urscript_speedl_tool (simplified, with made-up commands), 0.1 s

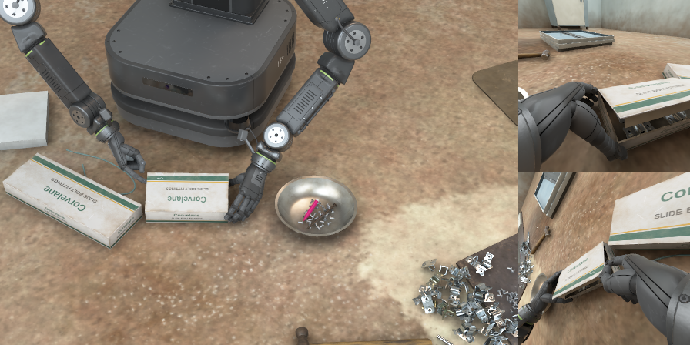R -255 1390 1425, 97 23 -2, -18 67 -72, 0, tips 27 66 80, 24 93 102, 5 34 54, -8 32 49, -18 32 46. L -66 1458 1357, -67 74 -2, -3 0 100, 81, tips 13 13 101, 18 -98 100, 3 -93 103, -10 -90 102, -23 -88 85. Camera 1482, 1 71 71, 100 -1 0

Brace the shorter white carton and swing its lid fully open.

right: speedl(in_tool([0.130, -0.008, -0.019, 0.00, 0.00, 0.00]), a=5)
right: rq_move(255)
right: set_thumb([0.000, 0.000, 0.000])
right: set_index([0.000, 0.000, 0.000])
right: set_middle([0.000, 0.000, 0.000])
right: set_ring([0.000, 0.000, 0.000])
right: set_little([0.000, 0.000, 0.000])
left: speedl(in_tool([0.000, 0.000, 0.000, 0.00, 0.00, 0.00]), a=5)
left: rq_move(0)
left: set_thumb([0.000, 0.000, 0.000])
left: set_index([0.000, 0.000, 0.000])
left: set_middle([0.000, 0.000, 0.000])
left: set_ring([0.000, 0.000, 0.000])
left: set_little([0.000, 0.000, 0.000])
